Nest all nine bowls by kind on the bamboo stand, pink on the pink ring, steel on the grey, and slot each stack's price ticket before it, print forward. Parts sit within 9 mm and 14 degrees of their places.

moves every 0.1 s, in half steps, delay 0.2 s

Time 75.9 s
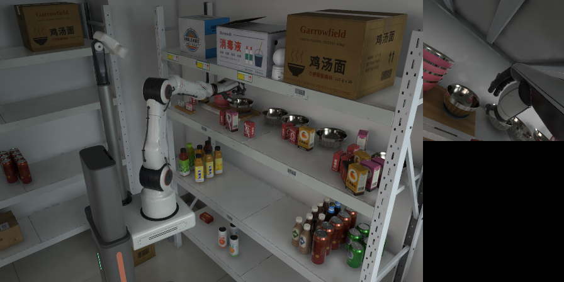C526 R534658717558572538560431540033t521539676i533594678m509594678r486557594l470555585e440606584

R561488411499516497500
R561490411499518497500
R563492412499518497500
R562492414499518497500
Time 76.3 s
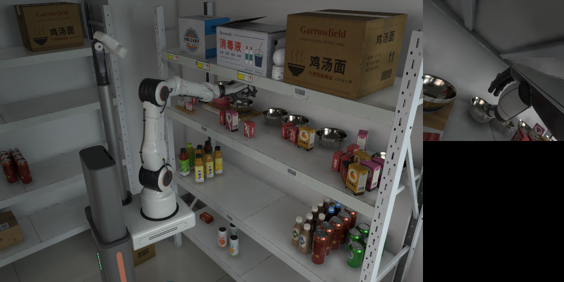C526 R548655698563571532563429533033t521539676i533594678m509594678r486557594l470555585e438604576

R563494412499518497500
R562494414499518497500
R562496414498518499500
R564496415498518499500
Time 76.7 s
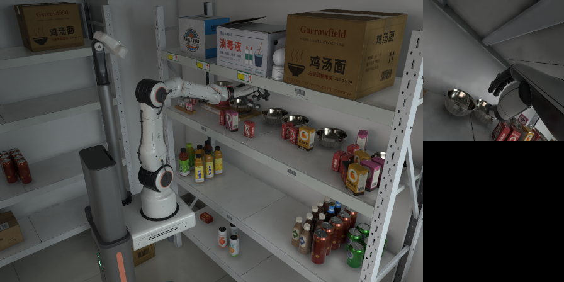C526 R562654679568570524565428525033t521539676i533594678m509594678r486557594l470555585e437604572

R565494413498518496500
R565494413498518496500
R565496416499518497500
R565496416499518497500
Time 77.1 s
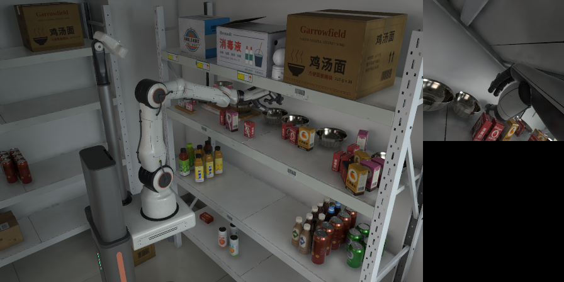C526 R576653661571569515567428517033t521539676i533594678m509594678r486557594l470555585e437604571

R564498418499518497500
R567498417499518497500
R569498418499518497500
R568498420497518498500
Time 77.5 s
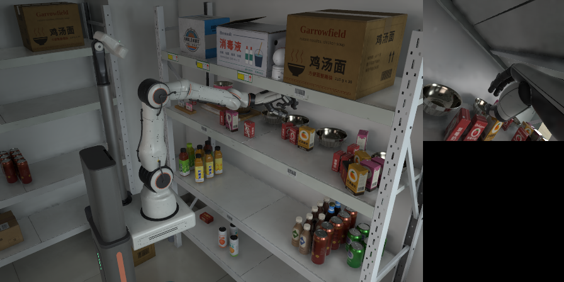C526 R591653642572569506568427509033t521539676i533594678m509594678r486557594l470555585e441604573

R566500419497518498500
R569502418499516497500
R569504418499516497500
R570508419499516497500
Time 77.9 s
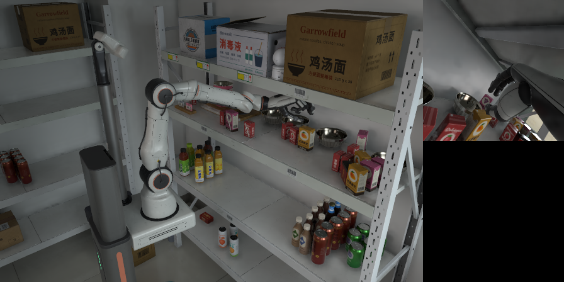C526 R606653625573568497568427501033t521539676i533594678m509594678r486557594l470555585e447605575

R571510422499516497500
R571512422499516497500
R570512424499514497500
R571512422499514497500
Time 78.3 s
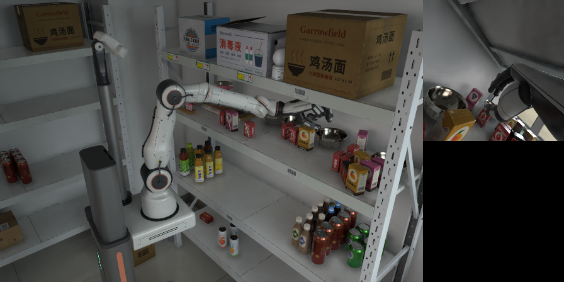C526 R621656607572568488568427494033t521539676i533594678m509594678r486557594l470555585e458608577

R573510423499514497500
R574510424501512498500
R575510427503510499500
R574512429503510502500
